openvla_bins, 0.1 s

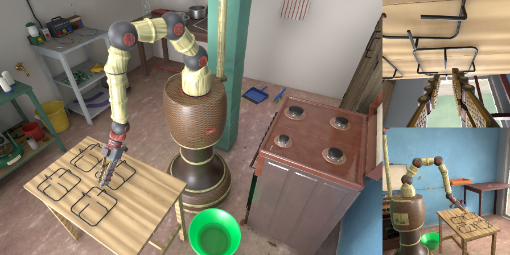R -430 255 1131, -34 94 4, 85 32 -42, 25. Base. Camera 1658, -4 -75 -66

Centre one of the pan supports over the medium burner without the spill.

128 136 132 128 128 128 48 128 128 128
